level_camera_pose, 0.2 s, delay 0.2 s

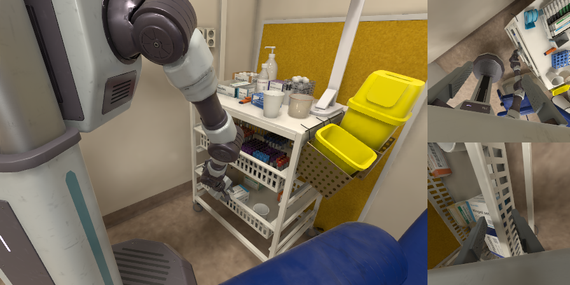R 90 731 814, 43 82 37, -62 57 -54, 50. L -177 -81 878, 0 100 0, 99 0 -15, 104. Camera 1064, 1 46 89, 100 -2 0
R523683453543582537438557446050 L456480470500600500599500485104

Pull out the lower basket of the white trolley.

R524685455543582537437557446050 L456480469500600500599500485104
